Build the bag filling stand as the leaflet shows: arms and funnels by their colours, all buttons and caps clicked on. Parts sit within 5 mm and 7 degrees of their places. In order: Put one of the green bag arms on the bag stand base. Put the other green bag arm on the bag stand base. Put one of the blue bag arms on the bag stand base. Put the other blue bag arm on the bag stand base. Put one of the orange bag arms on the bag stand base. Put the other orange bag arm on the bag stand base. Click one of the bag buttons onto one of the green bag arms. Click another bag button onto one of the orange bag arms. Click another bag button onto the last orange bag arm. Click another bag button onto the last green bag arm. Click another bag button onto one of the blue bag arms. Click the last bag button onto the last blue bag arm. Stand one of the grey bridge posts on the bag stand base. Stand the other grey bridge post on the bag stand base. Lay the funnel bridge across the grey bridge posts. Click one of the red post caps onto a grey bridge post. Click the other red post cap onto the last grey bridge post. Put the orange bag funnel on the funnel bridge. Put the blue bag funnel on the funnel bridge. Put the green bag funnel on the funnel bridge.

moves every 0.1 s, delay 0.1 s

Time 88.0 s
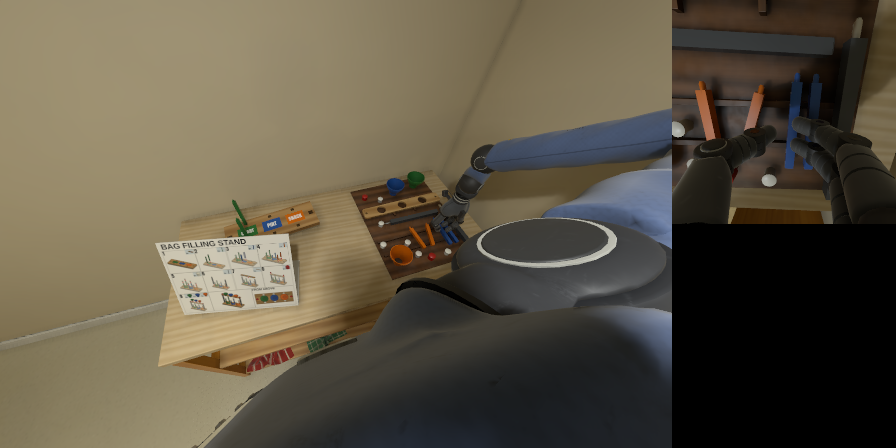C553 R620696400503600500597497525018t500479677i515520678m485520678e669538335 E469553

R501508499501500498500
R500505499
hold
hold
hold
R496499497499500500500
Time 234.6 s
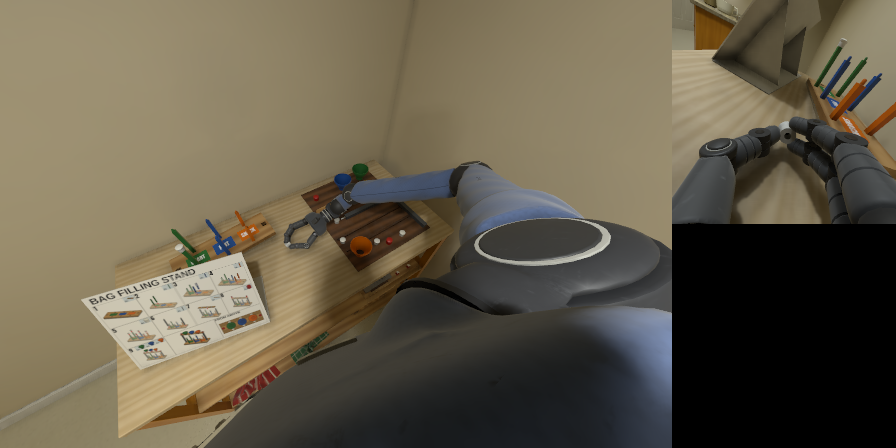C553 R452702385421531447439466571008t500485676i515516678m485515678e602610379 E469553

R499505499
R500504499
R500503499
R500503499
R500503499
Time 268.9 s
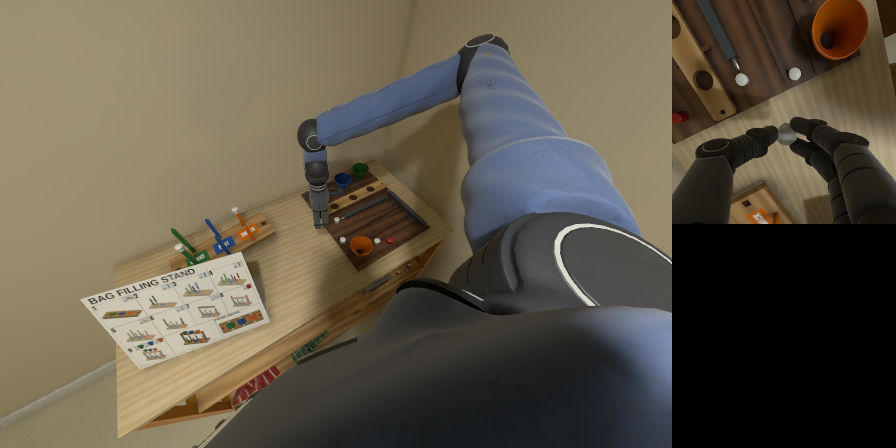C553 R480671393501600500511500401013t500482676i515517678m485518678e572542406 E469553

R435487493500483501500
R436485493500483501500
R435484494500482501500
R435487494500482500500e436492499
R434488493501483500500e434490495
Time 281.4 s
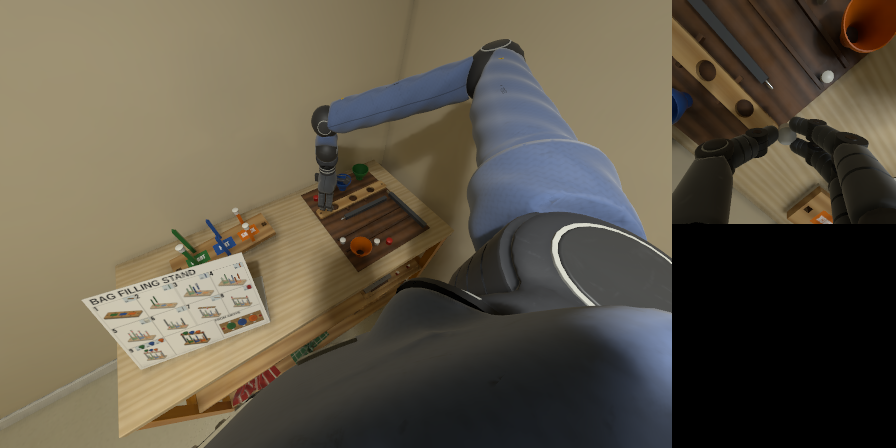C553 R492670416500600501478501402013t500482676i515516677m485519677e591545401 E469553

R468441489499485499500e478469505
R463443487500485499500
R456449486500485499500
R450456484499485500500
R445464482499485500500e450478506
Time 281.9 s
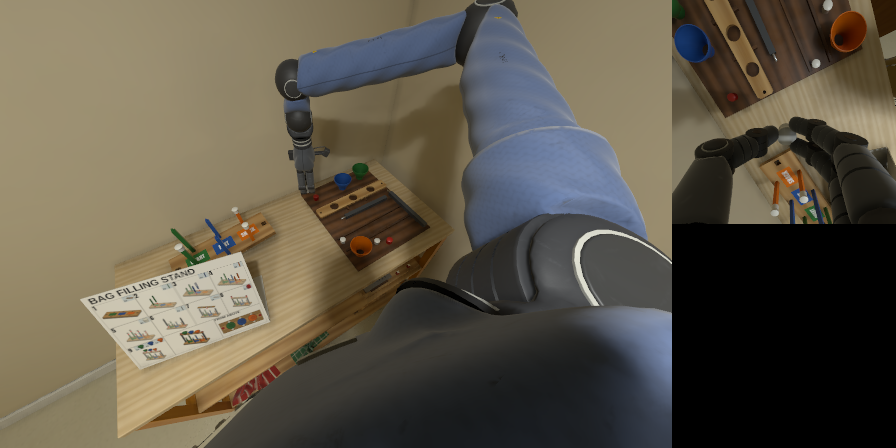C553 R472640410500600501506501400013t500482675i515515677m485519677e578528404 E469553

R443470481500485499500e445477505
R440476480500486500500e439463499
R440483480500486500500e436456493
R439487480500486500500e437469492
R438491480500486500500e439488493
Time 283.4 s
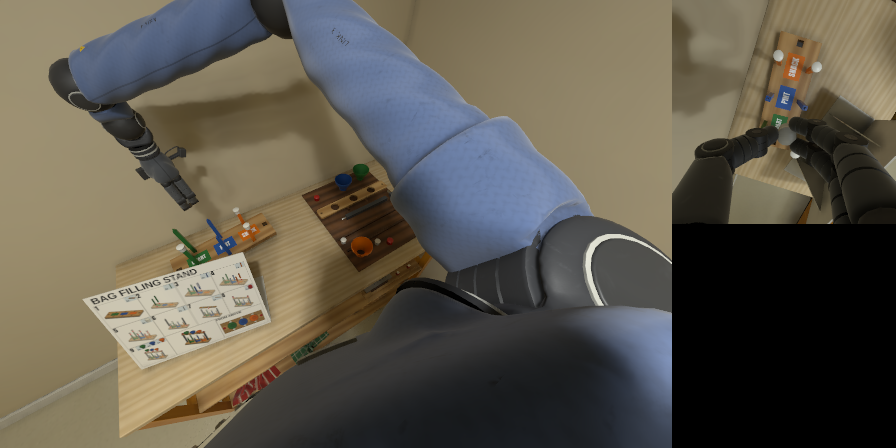C553 R374631381501600500577499436012t500482675i515515677m485519677e480510386 E469553

R444524482501488501500e445523465
R450529483501491501500e452528467
R467532489e467528477
R485531495501499502500e482531491
R497524500e495527501
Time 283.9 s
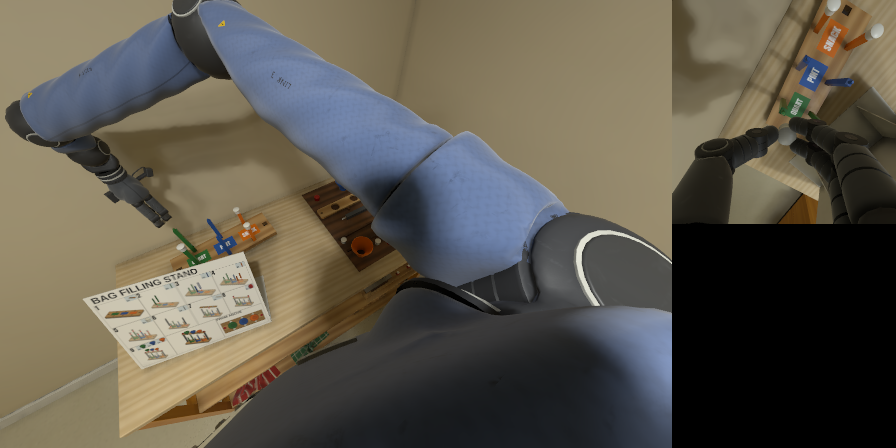C553 R350645374501600500586499449012t500482675i515515677m485519677e454521369 E469553

R502515500
R502506500
R501503499t500520491i500485494m500480492
hold
R500500498
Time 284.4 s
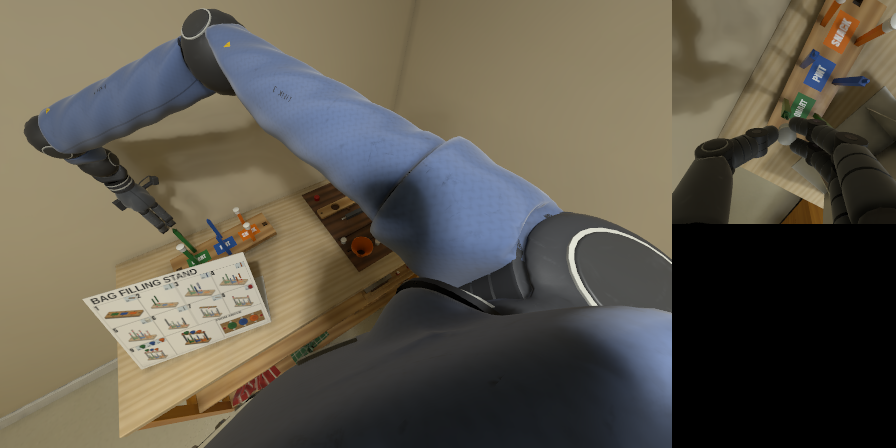C553 R349651374500600500586501449013t500482675i515515677m485519677e452528369 E469553

hold
hold
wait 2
R501499499
R502499499
hold
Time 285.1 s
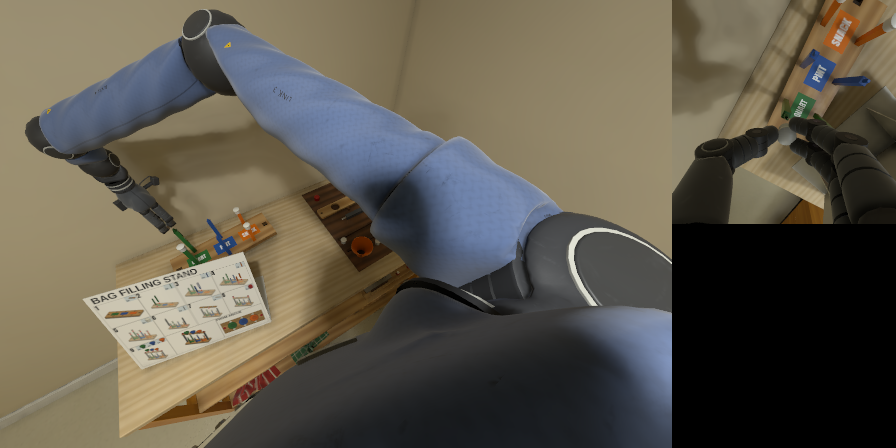C553 R349652374500600501586501449013t500482675i515515677m485519677e453528370 E469553

hold
hold
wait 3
R500499500500500499500
R501501501
R501502502501500499500
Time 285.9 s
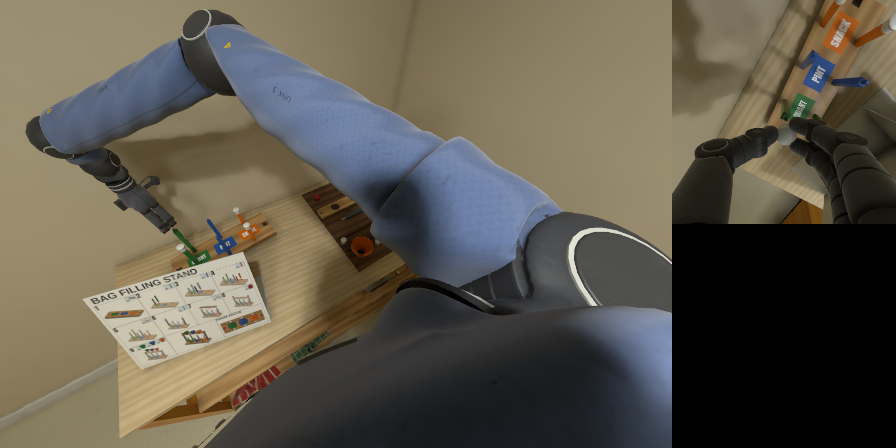C553 R349652374500600500586500449013t500482675i515515677m485519677e452528369 E469553

R502503503501500499500
R502503503
R502503502500500499500
R501502502501500498500
R501502501
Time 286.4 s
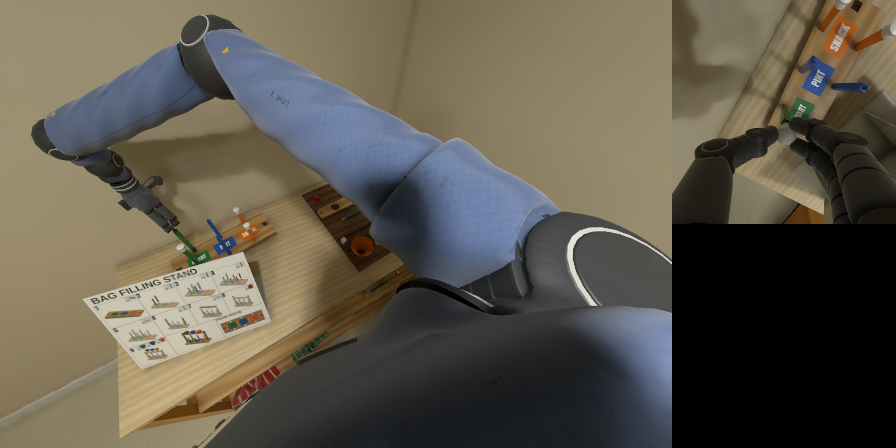C553 R350654376502600501586498449013t500482675i515515677m485519677e452529369 E469553

R500502500
R501503499
R501504499
R501505499
R500505499
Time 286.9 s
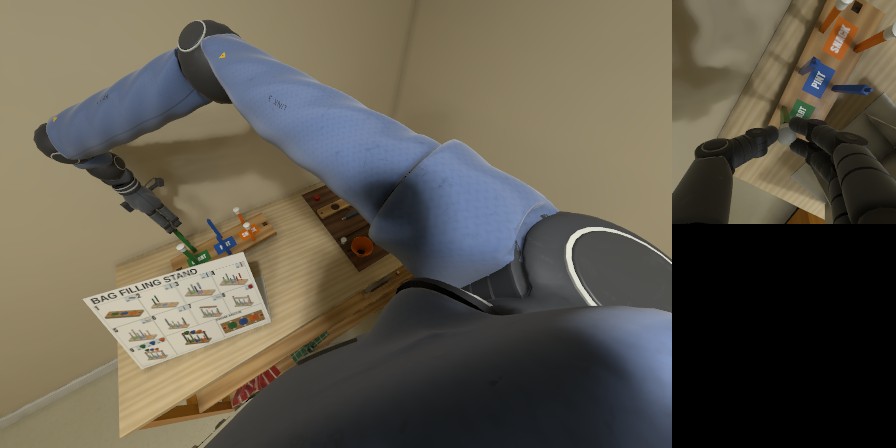C553 R350657377503600502586498449013t500482675i515515677m485519677e450531368 E469553

R500505498
R500504498
R501504498
R501503499
R501502499
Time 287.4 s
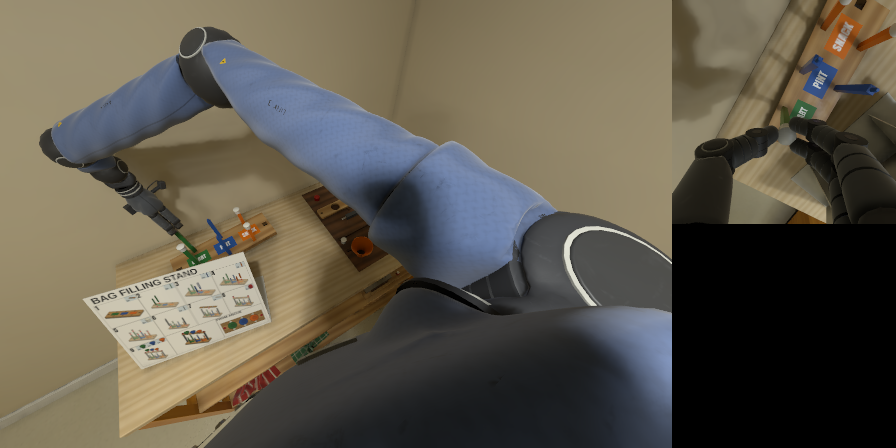C553 R350659377503600502586498449013t500482676i515515677m485519677e450533367 E469553

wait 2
R500501499t500518492i500486495m500482492
Rt500508497i500494498m500492497
Rt500499500i500501500m500500501
Rt500499500i500502500m500502500
Rt500498500i500503500m500503500
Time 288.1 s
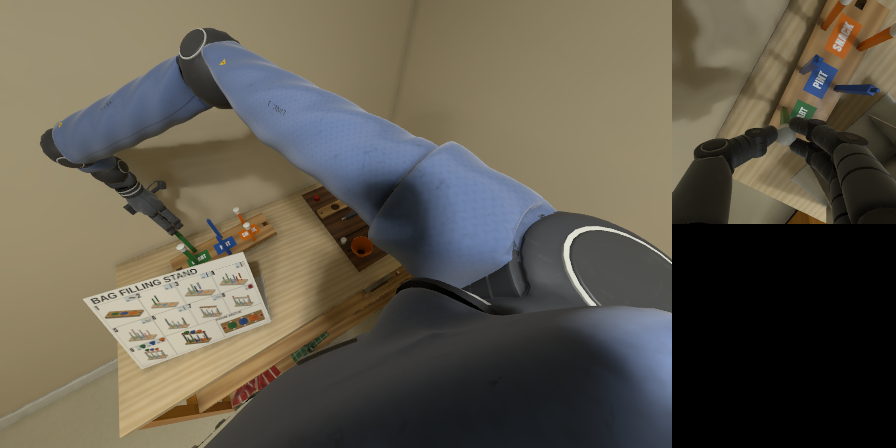C553 R350659377503600502586498449014t500480676i515516677m485519677e450533367 E469553

Rt500498500
R501497498
R502485498t500496500i500506500m500504500
R507474499i500506500
R526473500500501500500t500496501m500503501
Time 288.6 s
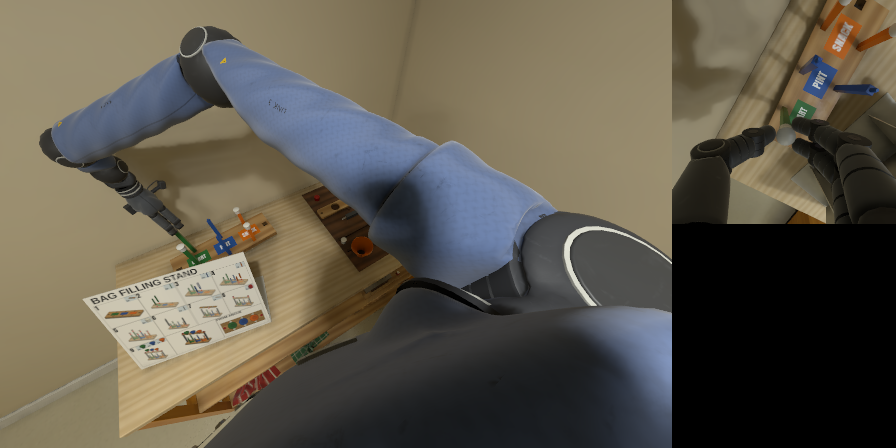C553 R351658377503600502586498449021t500477676i515520678m485522677e451532368 E469553

R547478502500504500500
R561485505499507500500
R566491505499509500500e557490539
R568496504499511500500e556494535
R567497503499511500500
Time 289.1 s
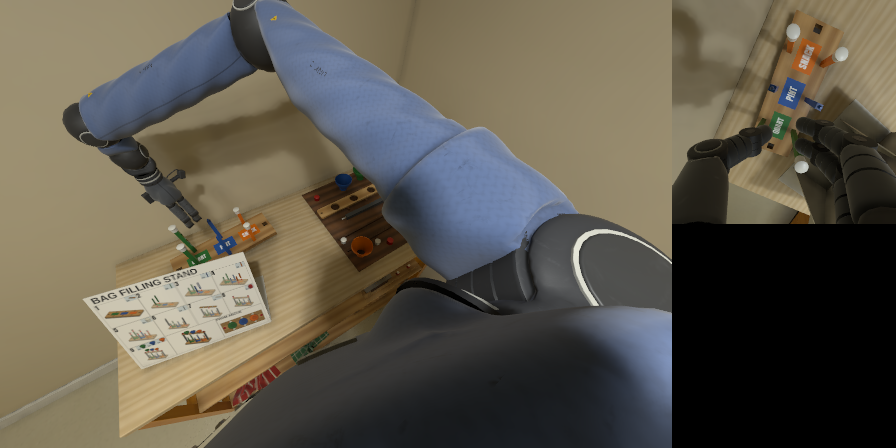C553 R374648378502600502581500442029t500473677i515525678m485526678e473522385 E469553

R566498502499511499500
R566498503500511499500
R566499503500512499500e559500522
R567499503499512499500e560500519
R566499503499511499500e560501516
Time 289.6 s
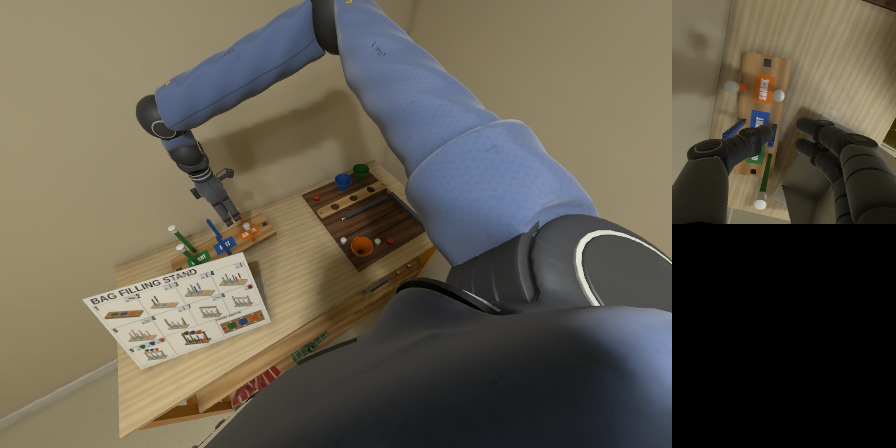C553 R413647380501600502566501425029t500473677i515525678m485526678e512520401 E469553

R567499504500511499500e561501513
R567499504500511499500e562502510
R566499503499511499500e566503508
R565500503499511500500e566504504
R565500503500511500500
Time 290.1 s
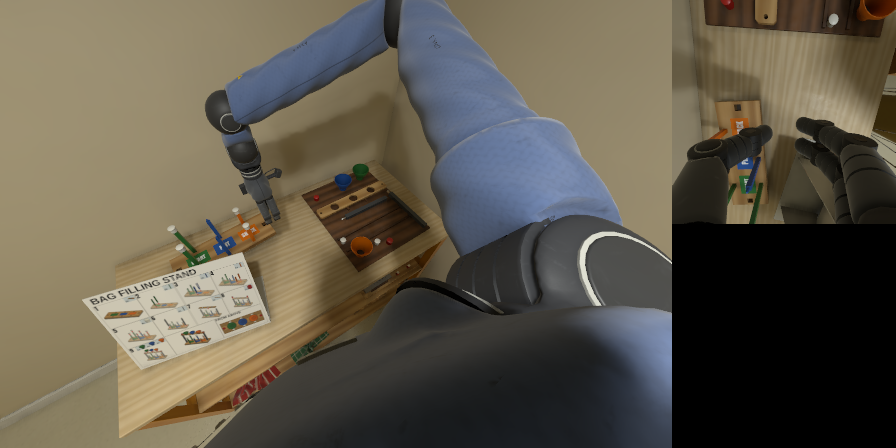C553 R445647383501600501551501414029t500473677i515525678m485526678e540520406 E469553

R566501503500511499500
R565502503500511499500
R565505503500511499500e568507490
R564507503499511499500e570509487
R564509503499511499500e570513483
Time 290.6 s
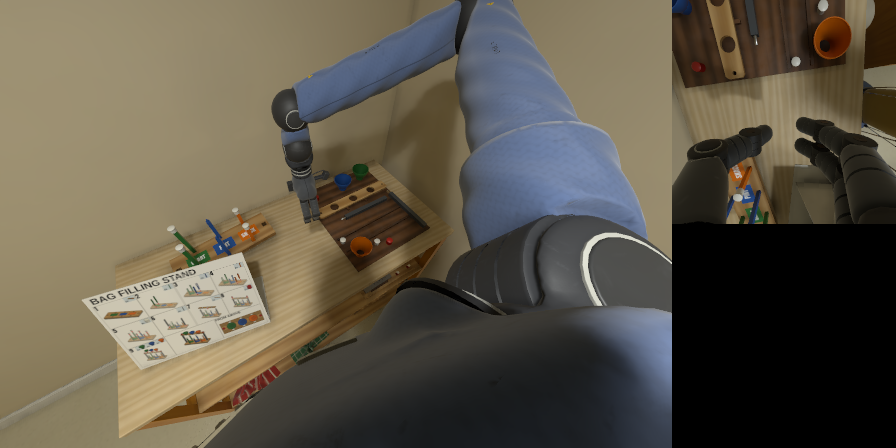C553 R483649385500600501530501405029t500473677i515525678m485526678e583523402 E469553

R564511503500511500500e570515478
R563516503500511500500e569518474
R560519503500511500500e565520472
R558527503500512499500e558524472
R555532503500511499500e553524471
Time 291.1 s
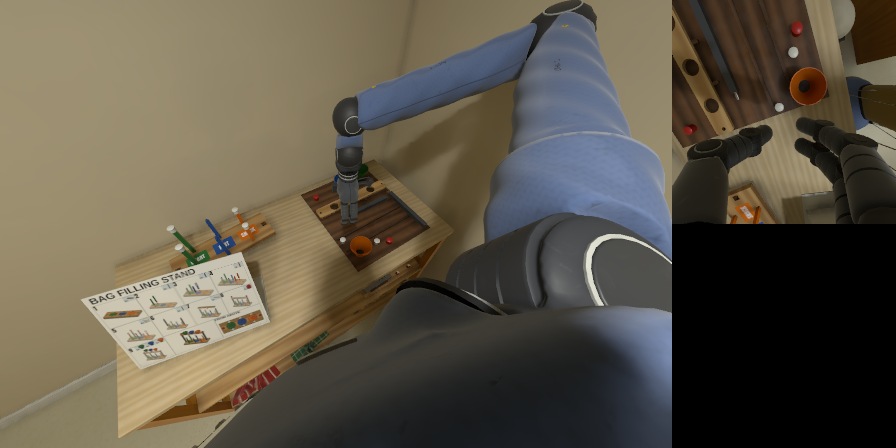C553 R513656387500600500512500401029t500473677i515525678m485526678e612530391 E469553

R551539502500511499500e546525472
R547542502501511500500e540523473
R543544501501509500500
R538543501501506500500
R525538500501503500500
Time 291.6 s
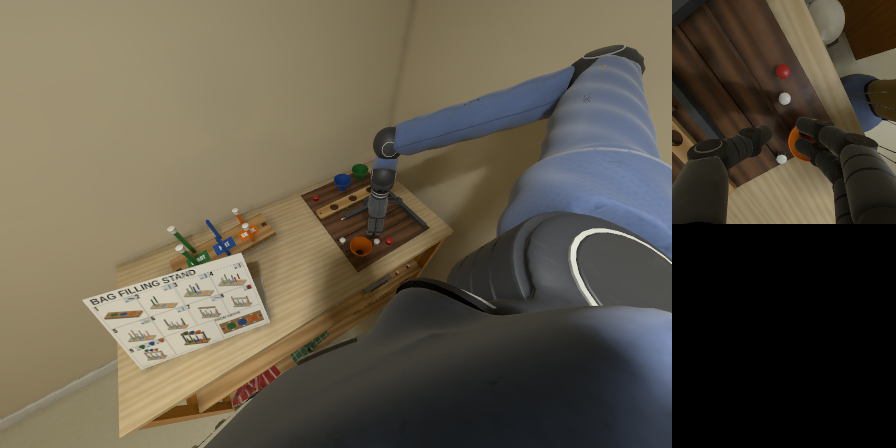C553 R542681389500600500491500400029t500473677i515525678m485526678e636545376 E469553

R512530500
R503520500
R500512498
R499506498
R500502498e504508496
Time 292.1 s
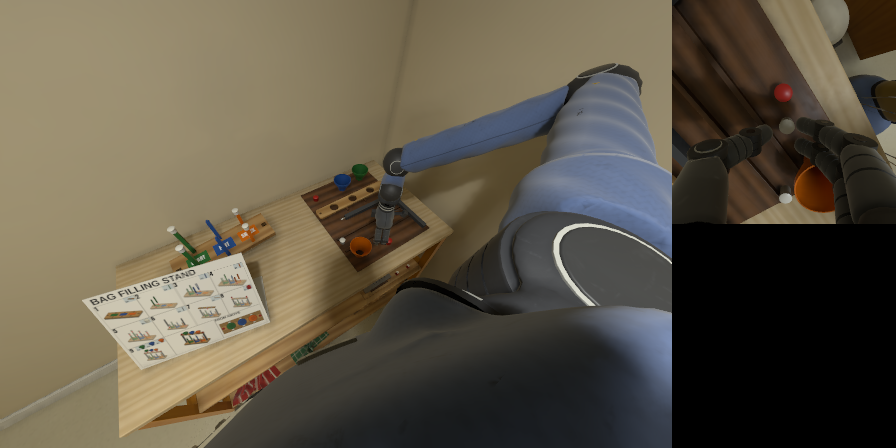C553 R547694389500600500490500401029t500473677i515525678m485526678e636549376 E469553

Re505506496
hold
hold
R499499499
hold
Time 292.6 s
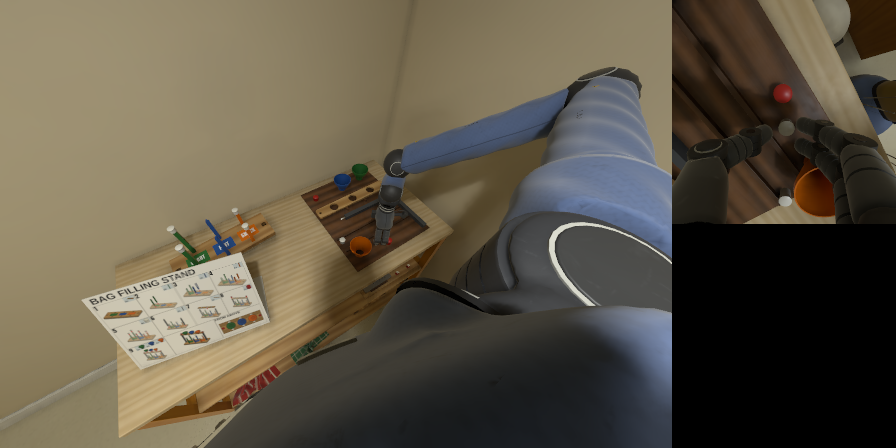C553 R547694389500600501490501401029t500473677i515525678m485526678e637550375 E469553

hold
hold
R499498498
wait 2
R499499499
hold
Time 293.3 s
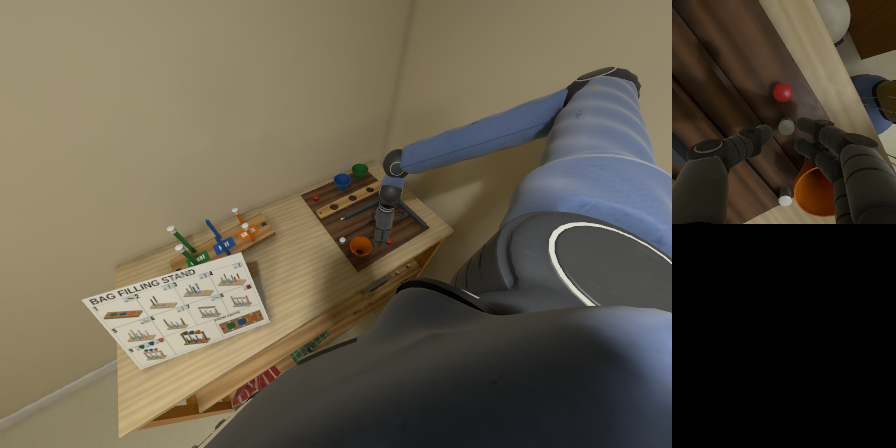C553 R547694389500600501490501401029t500473677i515525678m485526678e637550375 E469553

hold
hold
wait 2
R499507498e501508499
R499516497500501500500e500513500
R500519497e497513501
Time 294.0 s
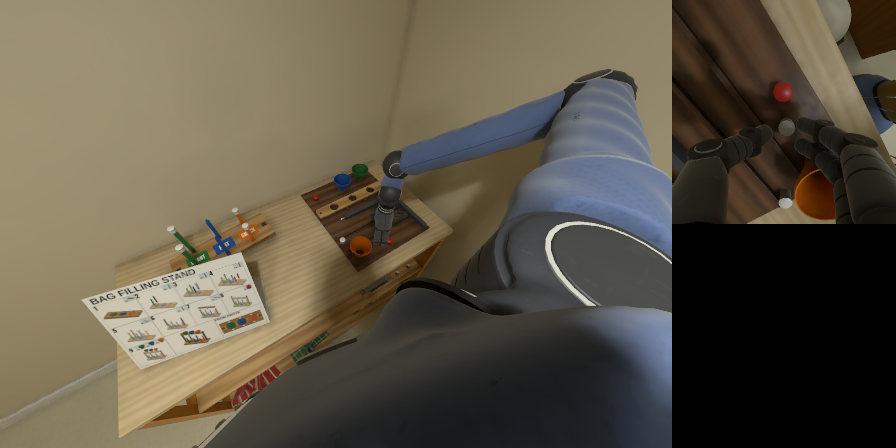C553 R547697389500600500490500401029t500473677i515525678m485526678e636551376 E469553

R499516499
R499509499
hold
Ri500501500
Rt500504500i500497501m500495500
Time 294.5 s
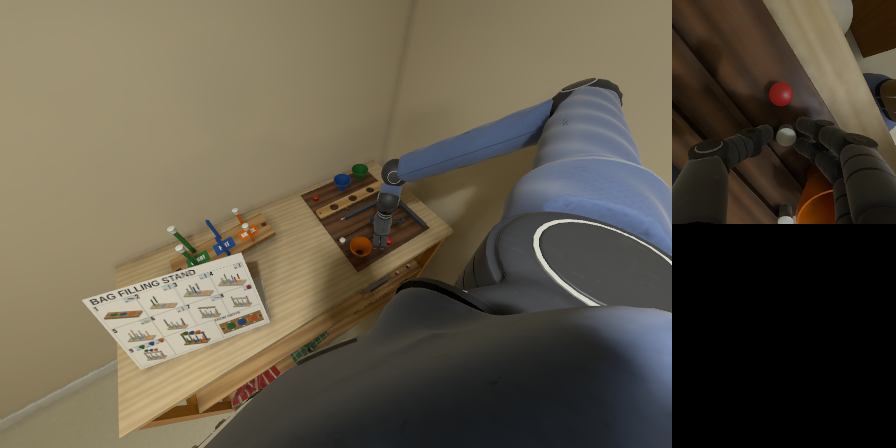C553 R547703389500600500489500401028t500474677i515525678m485526678e635555377 E469553

Rt500505500i500496501
Rt500505500m500495500
Rt500505500i500494500m500495500
Rt500505500i500494500m500494500
Rt500499500i500494500m500500499
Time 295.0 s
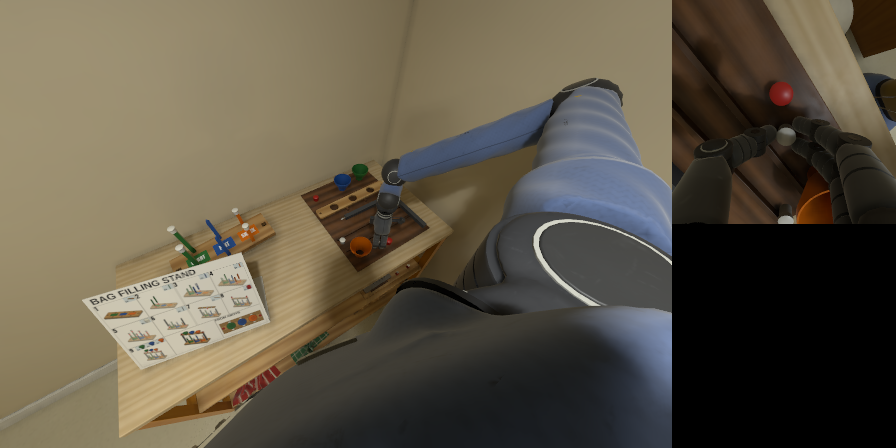C553 R547703389500600500489500401018t500480677i515519679m485521679e635555377 E469553

Rt500499499i500494499m500500499
Rt500507498i500496498m500494498
Rt500517494i500492496m500488496
Rt500521492i500489495m500485495
Rt500518492i500488495m500484494
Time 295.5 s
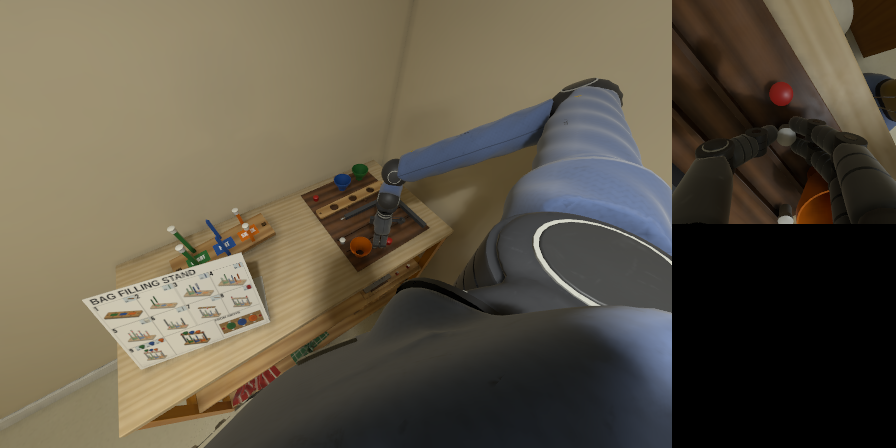C553 R547703389500600500489500401014t500481677i515515678m485520678e635555377 E469553

Rt500517493
hold
hold
R499486499
R497471501500499500500
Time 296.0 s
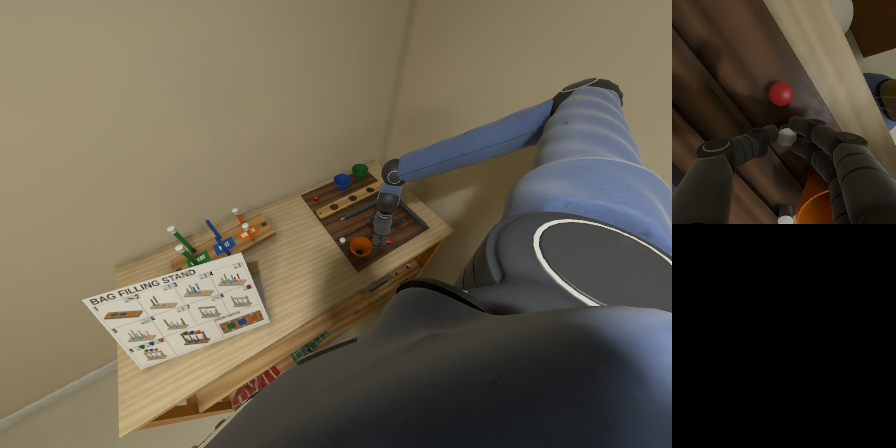C553 R547703389500600500489500401013t500482676i515515677m485520678e635555377 E469553

R487457506500497500500
R476450511500495499500t500519492i500487495m500481493e493485508
R467446517500492499500t500521490i500485494m500480492e484482515
R464446519500489499500t500523489i500484493m500478491e479480518
R462446520500487499500
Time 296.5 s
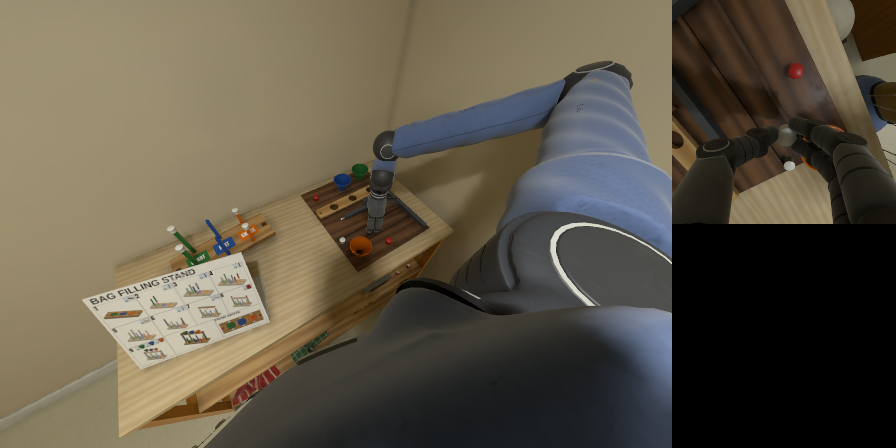C553 R534676396500600501501501400012t500482676i515515677m485520678e631546380 E469553

R461446520499486499500
R459449518499486500500
R455451517500486500500e464476521
R451457516500486499500
R445461514500486499500
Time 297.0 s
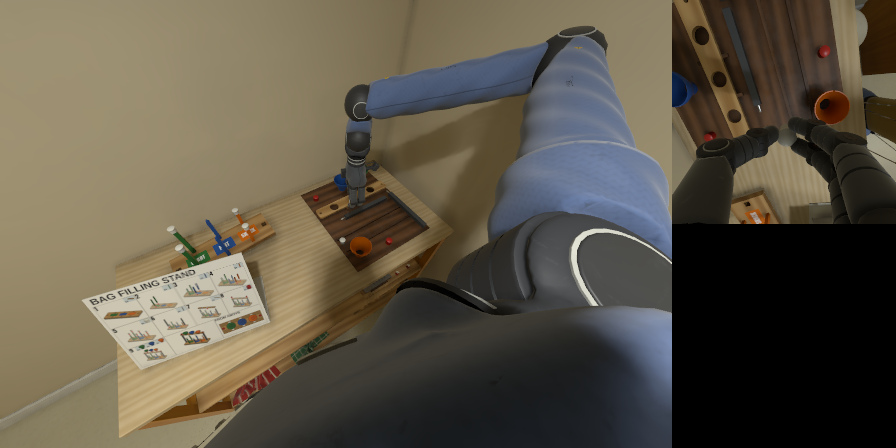C553 R515652406500600500524500403012t500482676i515514677m485520678e618537388 E469553

R442468511500487500500
R439472510500487500500t500518493i500489496m500481493
R438478507500487500500t500516494i500490497m500483494e443478518
R438483505501486500500e439469514
R437486503501486500500t500517493i500489496m500482493e438477512
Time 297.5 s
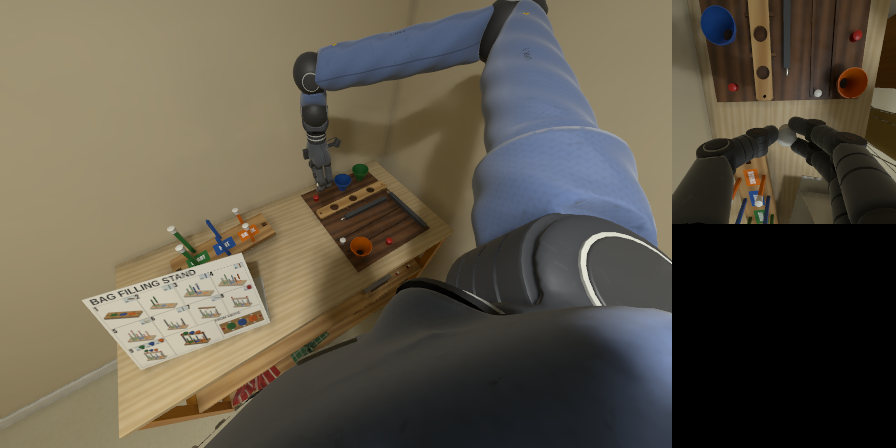C553 R480637412501600500549500413013t500482676i515515678m485520678e582522401 E469553

R434489502500487500500e437486510
R433494500500487501500
R433496500501486501500
R433497498501486501500t500519492i500488495m500481492
R433499497501487501500t500517493i500489496m500481493e435499499
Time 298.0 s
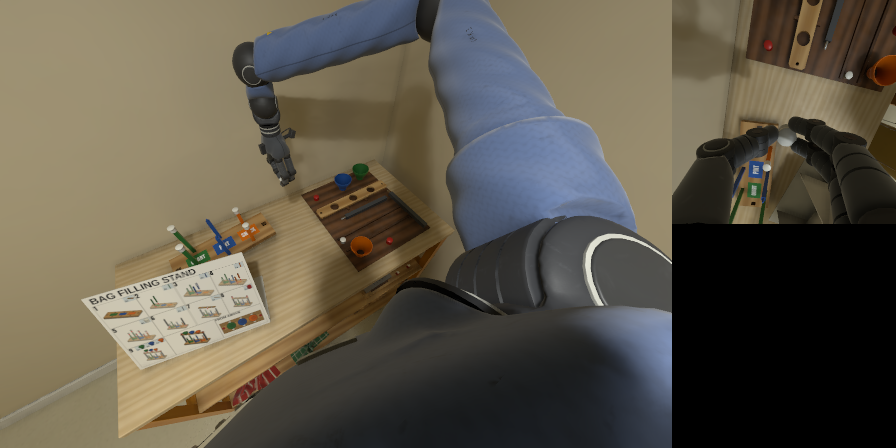C553 R449634414501600500568499427013t500482676i515515678m485520678e554517405 E469553

R433500495500487501500t500520491i500487495m500480492
R433501494500486501500t500522490i500486494m500478491
R433502492501486501500t500523490i500485494m500477491
R434504489501487501500
R435506485501487501500e435505483
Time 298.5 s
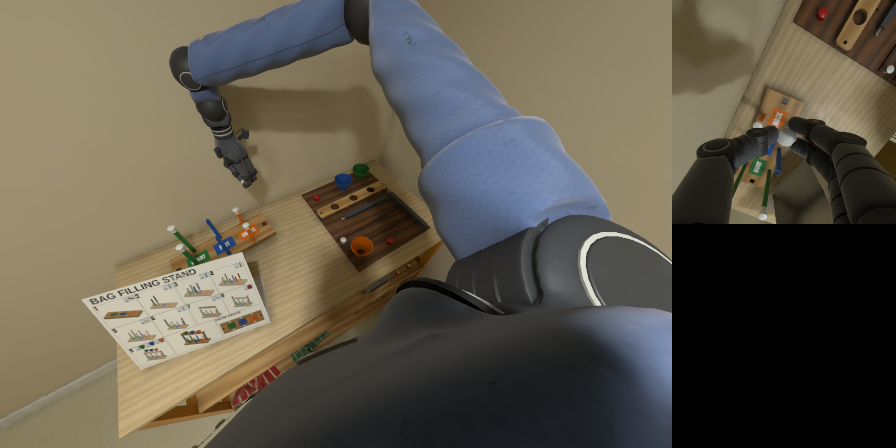C553 R413635412501600499584499446012t500482676i515514678m485520678e519517402 E469553

R437508481501486501500
R441512473501486501500
R446517466501487501500
R452523463501489501500
R459528465501492501500
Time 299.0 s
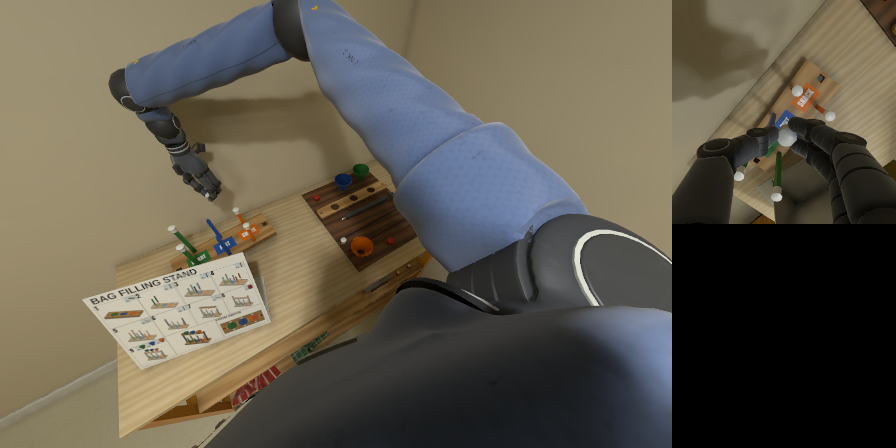C553 R382642399501600500595499468012t500482676i515514678m485520678e487521392 E469553

R473531475
R487530487500499501500
R497524496
R500514499
R500507498t500518492i500489496m500480492
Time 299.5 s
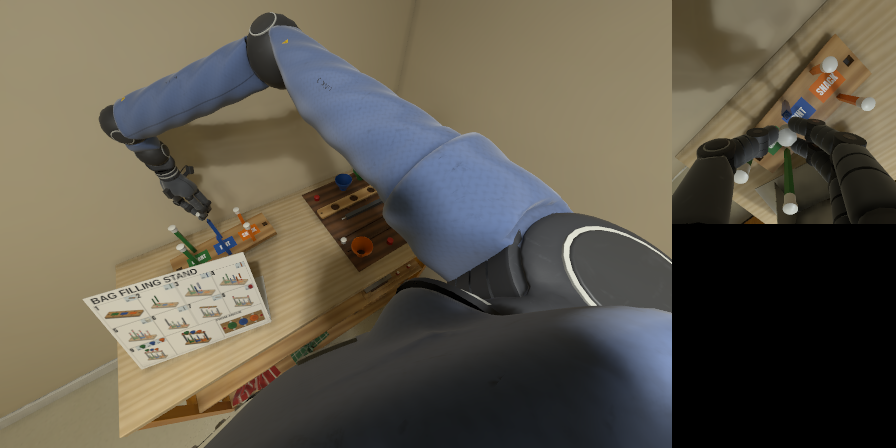C553 R372658391500600500596500473012t500482676i515514678m485520678e474532386 E469553

R500503498t500515494i500491497m500482493
hold
hold
hold
hold
hold
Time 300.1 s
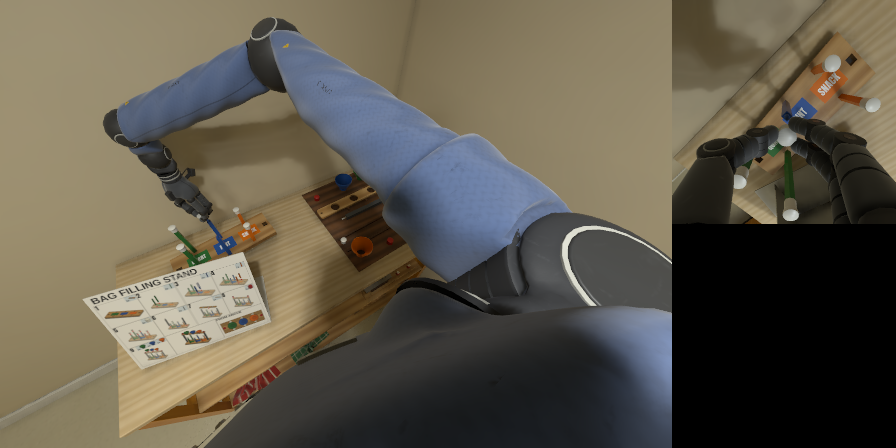C553 R372659391500600500596500473013t500482676i515515678m485520678e473534386 E469553

R500500499
R500501501501500499500
R501502502
R500502502
R501503503500500499500
R501503503500500498500
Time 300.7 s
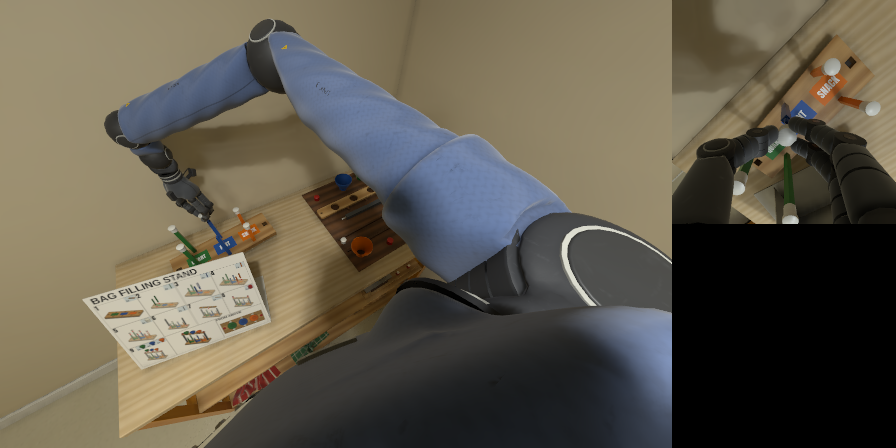C553 R372660392501600500596499473013t500482676i515515678m485520678e473534386 E469553

R501502502
R500502501501500499500
R501503500
R500504499
R500504499
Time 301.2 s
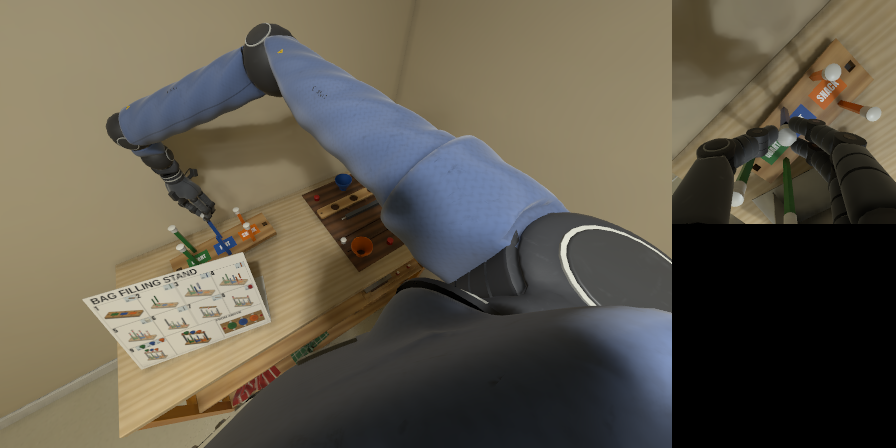C553 R372662394503600501596497473013t500482676i515515678m485520678e471535385 E469553

R500504498
R500504498
R500504498
R500504499
R499504499m500481492
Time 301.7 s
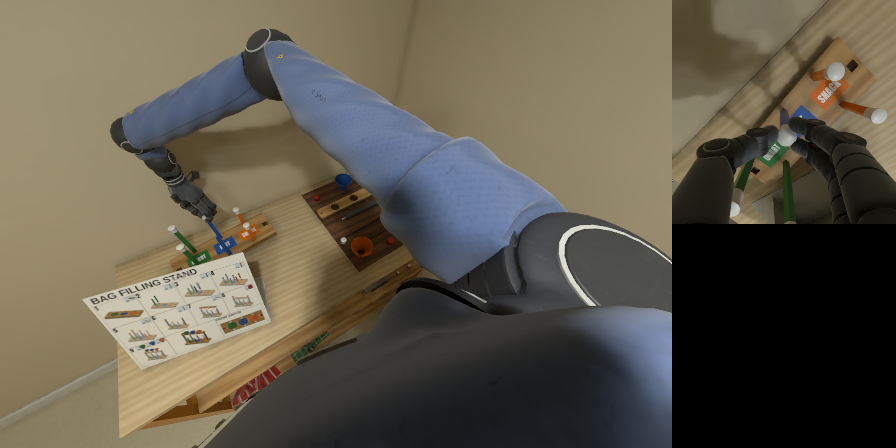C553 R372665394503600501596497473013t500482677i515515678m485520678e471537385 E469553

R499503498
R500501498
Rt500517493i500490496m500480492
Rt500519491i500488495m500478491
Rt500521490i500486494m500477490
Rt500517493i500489496m500482493
Rt500506498i500496499m500494498
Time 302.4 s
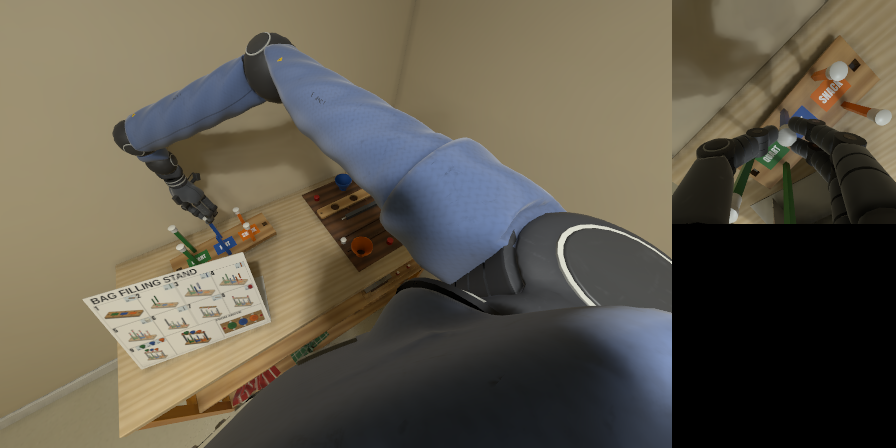C553 R372667394503600501596498473012t500482676i515515678m485519678e470538385 E469553

Rt500499500i500501500m500501500
Rt500498500i500502500m500502500
Rt500497500i500503500m500503500
Rt500496500i500504500m500504500
Ri500504500
Ri500505500m500501500
Rt500499500m500498500
